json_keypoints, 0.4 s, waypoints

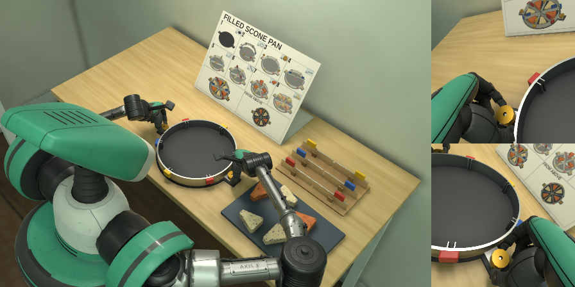R 495 -25 889, -16 18 -97, 76 64 -1, 18, tips 15 24 124, 15 70 125, 7 43 71, -10 40 61, -21 38 56. L 477 280 889, 15 -18 -97, -75 -66 0, 19, tips 16 -23 124, 15 -70 125, 7 -43 71, -10 -40 61, -22 -39 56. Base. Camera -170 -585 2002, 48 46 -75, 70 -71 1
{"right": {"points": [514.9, -46.4, 1005.0, 480.7, -36.9, 888.8, 509.6, -12.6, 888.4], "thumb": [14.8, 23.9, 124.2], "index": [14.8, 70.3, 125.5], "middle": [6.6, 43.0, 70.7], "ring": [-9.5, 40.4, 60.9], "little": [-21.0, 38.2, 55.8]}, "left": {"points": [458.2, 302.0, 1005.3, 462.2, 267.4, 888.9, 491.3, 292.8, 888.7], "thumb": [15.7, -23.0, 124.1], "index": [15.1, -70.0, 125.1], "middle": [6.7, -43.3, 71.0], "ring": [-9.6, -39.8, 61.4], "little": [-21.7, -38.9, 56.5]}, "base": [0.0, 0.0, 0.000]}

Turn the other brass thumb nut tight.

{"right": {"points": [512.4, -47.4, 1004.4, 486.0, -31.0, 888.0, 501.9, -18.9, 887.8], "thumb": [16.8, 40.8, 120.2], "index": [17.8, 52.8, 120.5], "middle": [6.5, 43.1, 71.4], "ring": [-9.6, 41.1, 63.1], "little": [-21.3, 39.6, 57.4]}, "left": {"points": [459.6, 303.4, 1004.4, 464.4, 270.4, 888.1, 489.8, 290.4, 887.9], "thumb": [15.2, -27.6, 123.3], "index": [15.1, -66.1, 125.1], "middle": [5.7, -43.3, 74.0], "ring": [-9.6, -39.8, 66.4], "little": [-20.7, -39.4, 59.0]}, "base": [-0.3, -0.5, 0.000]}
